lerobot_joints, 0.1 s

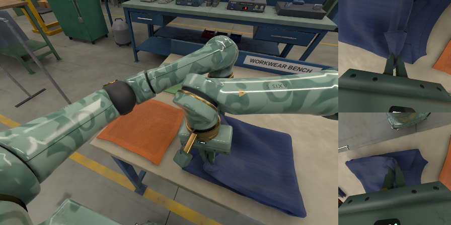R joints 108 7 -97 111 -124 122 66, 365 -28 906, -2 -29 -96, 6 95 -29, 8. L joints 82 4 -61 76 110 -119 -81, 550 -45 905, -1 -27 -96, 7 96 -27, 8. Torso joints 238. Base. Head 19 49. Camera 184 25 1269, 62 21 -75, 32 -95 0
{"right_j1.pos": 107.9, "right_j2.pos": 7.0, "right_j3.pos": -96.9, "right_j4.pos": 111.4, "right_j5.pos": -124.0, "right_j6.pos": 122.1, "right_j7.pos": 65.6, "right_grip.pos": 7, "left_j1.pos": 82.2, "left_j2.pos": 4.4, "left_j3.pos": -60.7, "left_j4.pos": 75.6, "left_j5.pos": 110.4, "left_j6.pos": -118.6, "left_j7.pos": -81.0, "left_grip.pos": 7, "t1.pos": 237.8, "forward.pos": 0.0, "left.pos": 0.0, "turn_left.pos": 0.0, "pan.pos": 18.8, "tilt.pos": 48.7}

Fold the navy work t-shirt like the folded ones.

{"right_j1.pos": 107.1, "right_j2.pos": 2.9, "right_j3.pos": -100.0, "right_j4.pos": 107.4, "right_j5.pos": -124.8, "right_j6.pos": 122.4, "right_j7.pos": 65.4, "right_grip.pos": 6, "left_j1.pos": 77.7, "left_j2.pos": 7.0, "left_j3.pos": -58.4, "left_j4.pos": 78.5, "left_j5.pos": 106.9, "left_j6.pos": -114.8, "left_j7.pos": -85.0, "left_grip.pos": 6, "t1.pos": 237.8, "forward.pos": 0.0, "left.pos": 0.2, "turn_left.pos": 0.0, "pan.pos": 18.8, "tilt.pos": 48.6}
